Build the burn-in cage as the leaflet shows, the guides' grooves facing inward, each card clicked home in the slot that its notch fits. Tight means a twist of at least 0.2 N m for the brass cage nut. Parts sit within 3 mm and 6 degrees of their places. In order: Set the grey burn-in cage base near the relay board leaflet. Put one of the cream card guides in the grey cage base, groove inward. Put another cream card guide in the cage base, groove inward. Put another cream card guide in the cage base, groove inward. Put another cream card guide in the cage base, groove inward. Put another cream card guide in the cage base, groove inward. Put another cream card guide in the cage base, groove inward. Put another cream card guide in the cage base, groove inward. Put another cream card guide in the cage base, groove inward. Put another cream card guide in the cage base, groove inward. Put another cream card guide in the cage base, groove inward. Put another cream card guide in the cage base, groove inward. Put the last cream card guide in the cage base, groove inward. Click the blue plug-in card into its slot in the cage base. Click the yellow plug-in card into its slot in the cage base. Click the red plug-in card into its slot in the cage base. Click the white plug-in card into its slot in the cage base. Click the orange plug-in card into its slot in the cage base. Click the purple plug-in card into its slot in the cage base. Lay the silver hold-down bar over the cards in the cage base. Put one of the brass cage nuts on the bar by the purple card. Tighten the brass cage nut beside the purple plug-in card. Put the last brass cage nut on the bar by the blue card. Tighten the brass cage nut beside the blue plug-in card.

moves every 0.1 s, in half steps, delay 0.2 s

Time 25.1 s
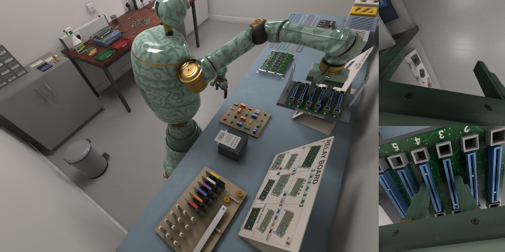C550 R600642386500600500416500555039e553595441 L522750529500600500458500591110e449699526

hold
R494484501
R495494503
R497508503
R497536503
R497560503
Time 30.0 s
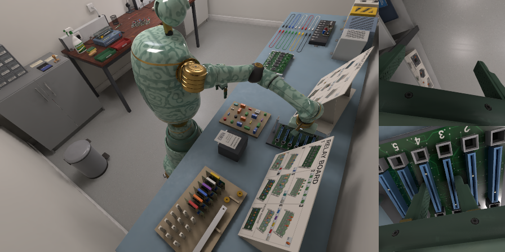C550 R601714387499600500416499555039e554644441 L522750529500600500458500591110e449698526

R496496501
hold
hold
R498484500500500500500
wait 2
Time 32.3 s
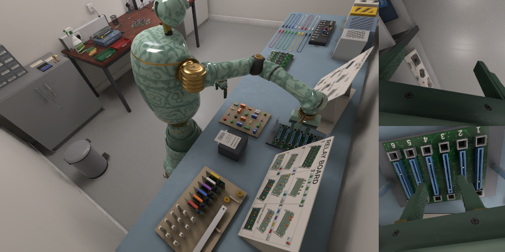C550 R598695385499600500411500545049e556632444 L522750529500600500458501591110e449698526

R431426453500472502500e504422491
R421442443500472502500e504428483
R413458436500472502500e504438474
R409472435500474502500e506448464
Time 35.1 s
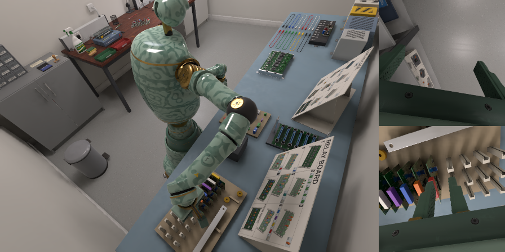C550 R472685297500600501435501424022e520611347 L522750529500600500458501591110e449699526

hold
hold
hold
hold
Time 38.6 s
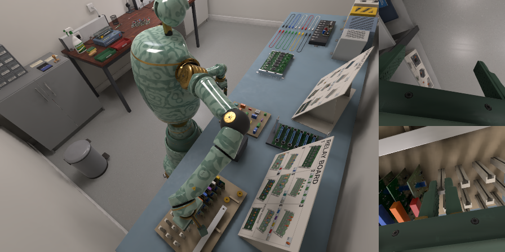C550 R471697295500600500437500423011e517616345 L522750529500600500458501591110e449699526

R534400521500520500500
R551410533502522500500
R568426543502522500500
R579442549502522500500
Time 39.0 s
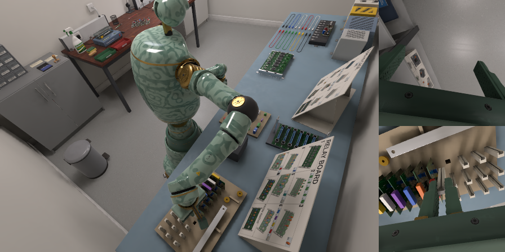C550 R478677299500600499427499432011e525605352 L522750529500600500458501591110e449699526

R589456555502522500500
R594468558502522500500
R596478559502522500500
R596486559502522500500
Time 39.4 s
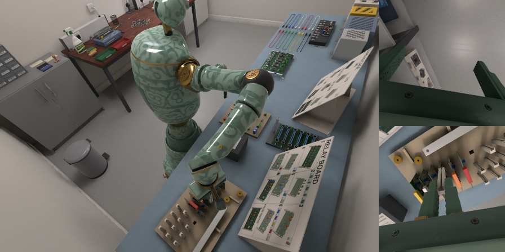C550 R498666311500600499416499446011e538594367 L522750529500600500458501591110e449699526

R597492561502522500500
R597496561502524500500
R597498561502524500500
R596498559501522498500
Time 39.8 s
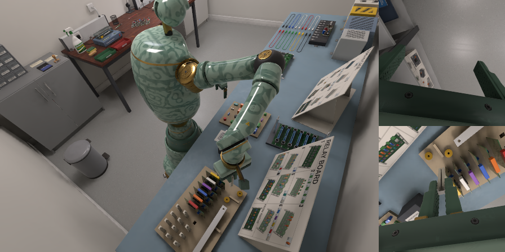C550 R519665324499600500408499461011e550593385 L522750529500600500458501591110e449699526

R598498559501522498500
R598498559502522500500
R596498559500522500500
R596496559500522500500
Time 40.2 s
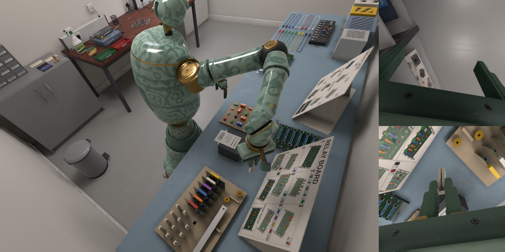C550 R540664337499600500403499477011e557598404 L522750529500600500458501591110e449699526

R596496559501522498500
R596498559501522498500
R596498557502522500500
R596498557500522500500
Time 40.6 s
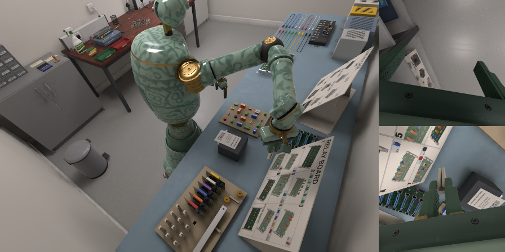C550 R558664348500600500400500491011e560604420 L522750529500600500458501591110e449699526

R596500557500522498500
R596500559501522498500
R596500559502522500500
R596500557500522500500
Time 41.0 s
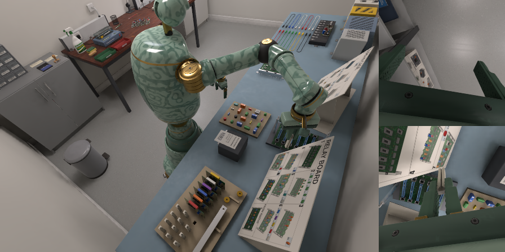C550 R579664360500600500400500508011e560612430 L522750529500600500458501591110e449699526

R594502558500522498500
R596502557500522498500
R596504557501522498500
R597508555501522498500
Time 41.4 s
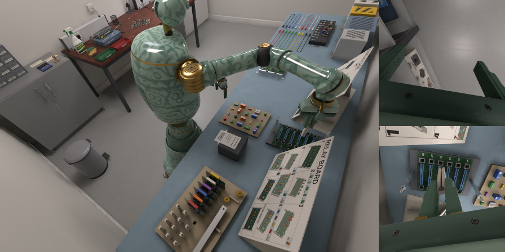C550 R599665373499600499403499524011e560619433 L522750529500600500458501591110e449699526

R595514555501522498500
R589526553500522498500
R562556537500522498500
R533584517501522496500
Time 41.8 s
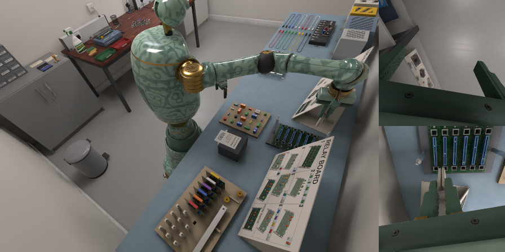C550 R619668385498600500408499540011e561624427 L522750529500600500458501591110e449699526

R513590503501520496500
R504580499500516498500
R501560498500510498500
R500540498
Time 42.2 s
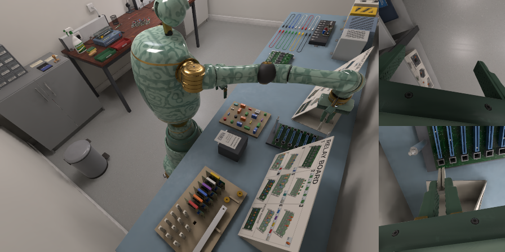C550 R624688388499600500416499554011e561635423 L522750529500600500458501591110e449699526

R500518498500502500500
R500504498
hold
hold
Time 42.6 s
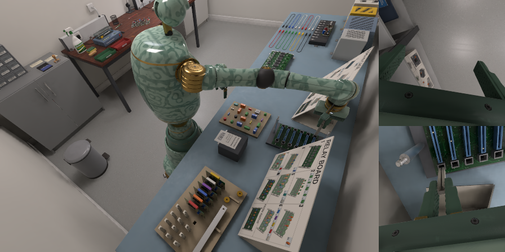C550 R624692388500600500416500555011e560638422 L522750529500600500458501591110e449699526

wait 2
R498500500
R498504499
R498508499
R498508499
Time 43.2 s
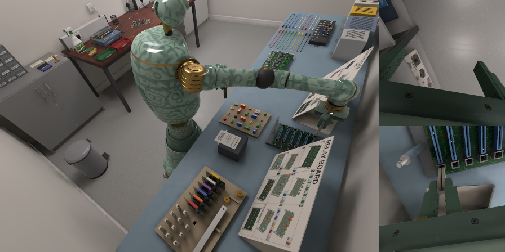C550 R624692387500600500416500555011e560638422 L522750529500600500458501591110e449699526

R498508500
R498508500
R500510500
R500510500
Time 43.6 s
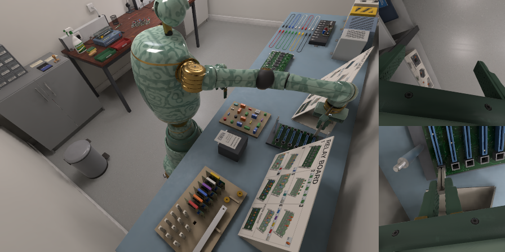C550 R623695387500600500416500555011e560640422 L522750529500600500458501591110e449699526

R500510500
R498508500
R498508500
R498510500
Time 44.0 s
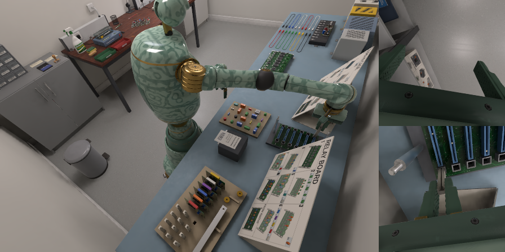C550 R623697387500600500416500555011e560641422 L522750529500600500458501591110e449699526

R500508500
hold
hold
hold
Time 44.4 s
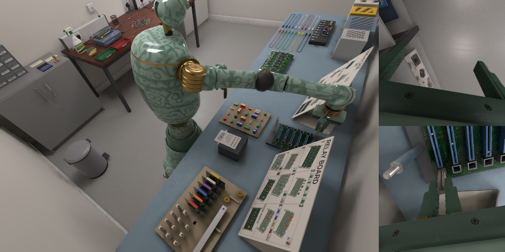C550 R624698387500600500416500555011e559641421 L522750529500600500458501591110e449699526

R498498500500500500511
hold
hold
hold
R500488498
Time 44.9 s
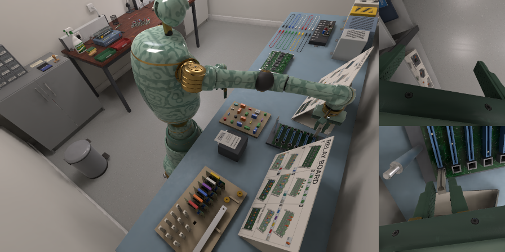C550 R623698387500600500416500555022e559641422 L522750529500600500458501591110e449699526

R500466498
R498438500500496498500
R499416502500488500500
R498402500500484500500
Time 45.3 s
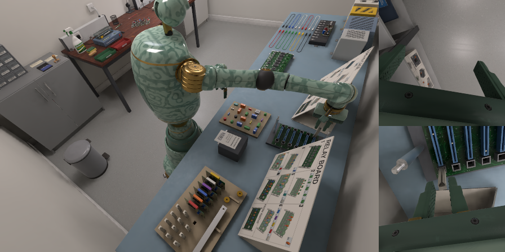C550 R623692387500600500416500554022e560638423 L522750529500600500458501591110e449699526

R498394499500480500500
R479408489500478500500e502440518
R446438470498478500500
R418468456500478500500
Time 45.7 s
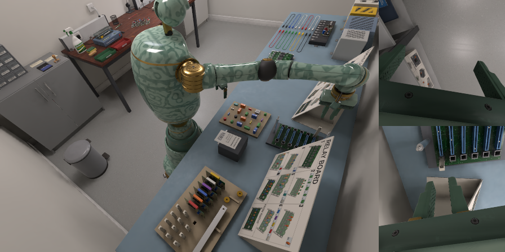C550 R622671386500600500409501541022e561626426 L522750529500600500458501591110e449698526

R404488449500478502500
R401498447499478502500
R401504447499478502500
R401506447500478502500
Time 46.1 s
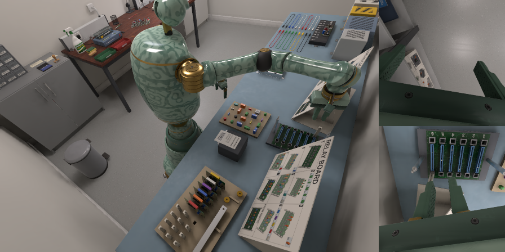C550 R601666375501600500403501524022e560622434 L522750529500600500458501591110e449698526

R401506446500478502500
R401508446499478502500
R401510446499478502500
R401510446499478502500
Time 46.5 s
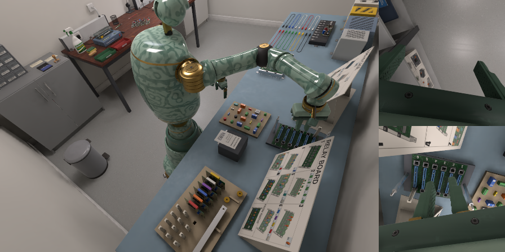C550 R583667366501600500400501510022e560617434 L522750529500600500458501591110e449698526

R401510446499478502500
R401510447499478502500
R401510447500478500500
R403510447500478500500
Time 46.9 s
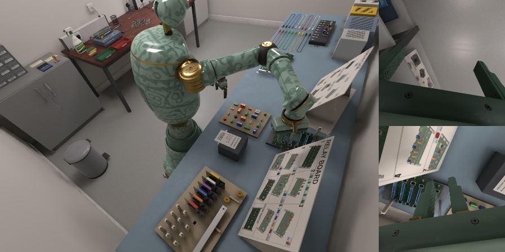C550 R562669355500600500400500493022e561612427 L522750529500600500458501591110e449698526

R403512445499478502500
R403512445499478502500
R403512447498478500500
R404512449498478500500
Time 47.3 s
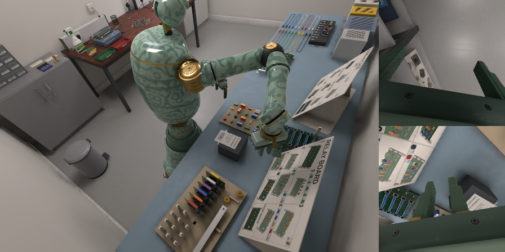C550 R539672342501600501403501475022e560607412 L522750529500600499458501591110e449698526

R404512449500478500500
R403512447500478502500
R403512447499478502500
R405514448498478500500
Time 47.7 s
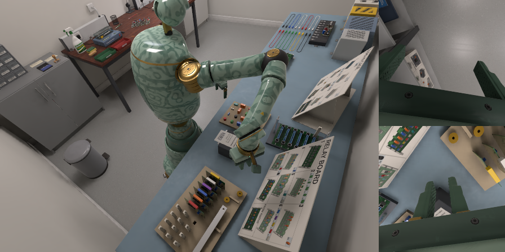C550 R518675331500600501409501459022e556603393 L522750529500600499458501591110e449698526

R405514448498478500500
R403516447498478500500
R405516447498478500500
R405518448498478500500
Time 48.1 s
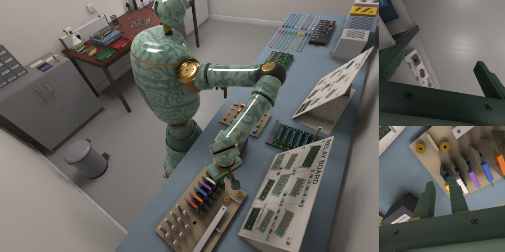C550 R501678321500600501416501446022e546602373 L522750529500600499458501591110e449698526

R407518448498478500500
R407522448499476502500
R407526448499476502500
R415530452498480500500
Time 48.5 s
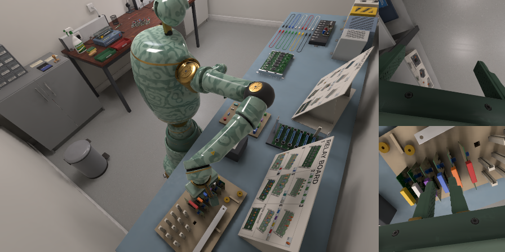C550 R478683309500600501428500431022e533608357 L522750529500600499458501591110e449698526

R428532457498482500500
R447532469498486500500
R471530482
R487520489498498500500
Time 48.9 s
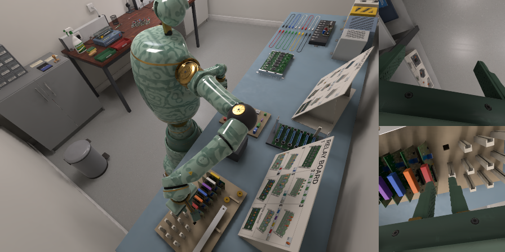C550 R465690303500600501436501423022e520617346 L522750529500600500458501591110e449698526

hold
R500500498
hold
hold
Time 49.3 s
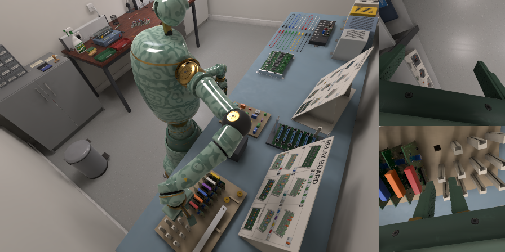C550 R463693301499600501436500423022e518619345 L522750529500600500458501591110e449698526

R500512500
R500528500500498498500
R500534500
R500532500500500500500
R500522500
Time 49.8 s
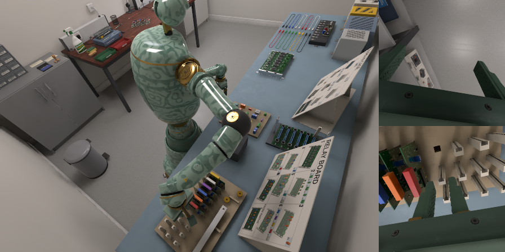C550 R463696301500600501437500422022e516620345 L522750529500600500458501591110e449698526

R500514500
hold
hold
hold
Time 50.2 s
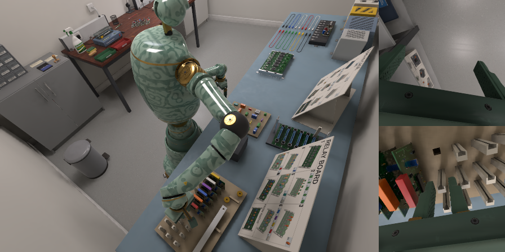C550 R463701301500600500437500422022e516621344 L522750529500600500458501591110e449698526

R500500500500500500486
hold
hold
R499500502500500500495
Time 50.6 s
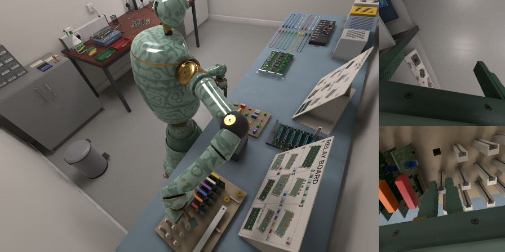C550 R463701301500600500437500422011e516621344 L522750529500600500458501591110e449698526

hold
hold
R500500500
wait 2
R500480500
R500456500
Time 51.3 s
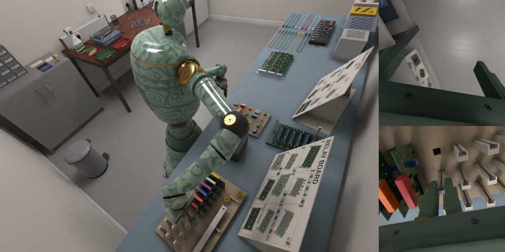C550 R463701301500600500437500422011e516621344 L522750529500600500458501591110e449698526

R502426501500506500500
R508404506500514500500
R522396513500520500500
R534398521500522500500
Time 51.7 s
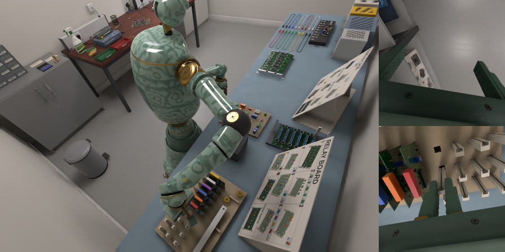C550 R464690301500600500434500425011e520617346 L522750529500600500458501591110e449698526

R550410529501520498500
R565424538501520498500
R577440545502522500500
R584454552502522500500
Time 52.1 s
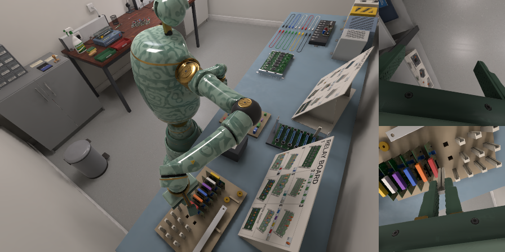C550 R472669306500600500424500435011e530609354 L522750529500600500458501591110e449698526

R589468555502522500500
R593478556502522500500
R594488558502520500500
R594494558502520500500e556506587
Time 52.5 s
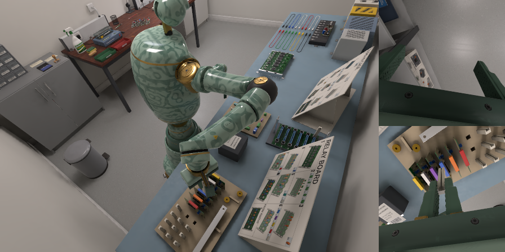C550 R490660317500600500414500448011e545603370 L522750529500600500458501591110e449698526

R596498557502522500500e552518590
R595502555502522500500e545524592
R593502556501522498500e539524594
R594502558501520498500
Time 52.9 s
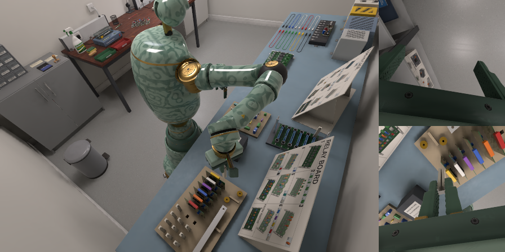C550 R511659329499600500407499462011e556607390 L522750529500600500458501591110e449698526

R596502557502520500500
R596504557502522500500
R596504557502522500500
R593502556500522500500
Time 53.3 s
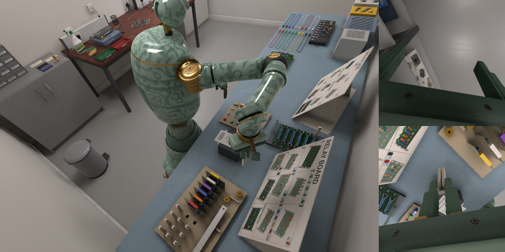C550 R534660342500600500402500479011e561613409 L522750529500600500458501591110e449699526

R593502556500520498500
R596502557501520498500
R596502557502522500500
R595504555502522500500e491540549
